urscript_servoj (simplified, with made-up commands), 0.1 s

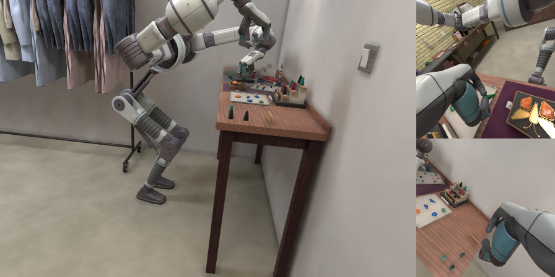R joints -26 95 101 94 104 -91 -11, 612 -582 1170, 1 1 -100, 91 42 1, 8, tips 24 37 133, 26 78 135, 9 54 92. L joints 144 27 -99 107 136 -62 -53, 562 -106 959, -5 2 -100, 53 85 -1, 0, tips 24 -44 133, 27 -71 136, 9 -55 81. Torso joints 270. Camera 673 -1746 1270, -16 91 -39, 97 21 9
right: servoj([-0.4614, 1.6598, 1.7651, 1.6396, 1.8217, -1.5867, -0.1864])
right: rq_move(237)
right: set_thumb([0.024, 0.037, 0.133])
right: set_index([0.026, 0.078, 0.135])
right: set_middle([0.009, 0.054, 0.092])
left: servoj([2.5178, 0.4774, -1.7232, 1.8623, 2.3770, -1.0792, -0.9229])
left: rq_move(255)
left: set_thumb([0.024, -0.044, 0.133])
left: set_index([0.027, -0.071, 0.136])
left: set_middle([0.009, -0.055, 0.081])
set_torso([0.270])

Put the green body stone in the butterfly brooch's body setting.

right: servoj([-0.4603, 1.6597, 1.7659, 1.6401, 1.8209, -1.5884, -0.1862])
right: rq_move(236)
right: set_thumb([0.024, 0.037, 0.134])
right: set_middle([0.009, 0.054, 0.093])
left: servoj([2.6020, 0.6075, -1.7947, 2.0090, 2.3141, -0.9368, -0.6967])
left: set_thumb([0.025, -0.048, 0.132])
left: set_index([0.028, -0.067, 0.134])
